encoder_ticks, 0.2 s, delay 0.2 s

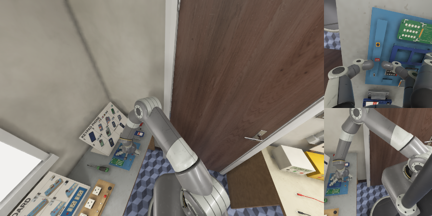R joints -31 64 20 98 -52 27 -3, 421 403 30, 1 5 -100, 20 98 5, 18, tips 0 -23 158, 30 123 159, 0 19 160, -30 120 161. Torso joints 909. Base. Camera 21 153 1000, 70 -3 -71, -5 -100 0
1695,2780,2276,3169,1455,2350,2014,18,0,-23,158,30,123,159,0,19,160,-30,120,161,909,0,0,2048

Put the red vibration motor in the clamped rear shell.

1688,2793,2269,3161,1454,2342,2021,19,0,-23,158,30,125,156,0,20,160,-30,125,157,909,0,0,2048
